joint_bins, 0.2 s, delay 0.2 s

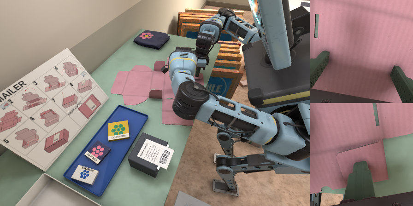R joints 134 53 -92 132 -84 90 -112, 399 -205 25, 0 0 -100, 18 -98 0, 0. L joints 135 1 -98 85 100 -83 92, 485 -72 15, 1 0 -100, 16 -99 0, 99. Torso joints 264. Base. Camera 423 593 641, 19 -63 -75, -96 -27 -2

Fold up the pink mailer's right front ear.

129 144 131 139 145 138 125 3 128 128 128 128 128 128 128 230 128 128 128 128
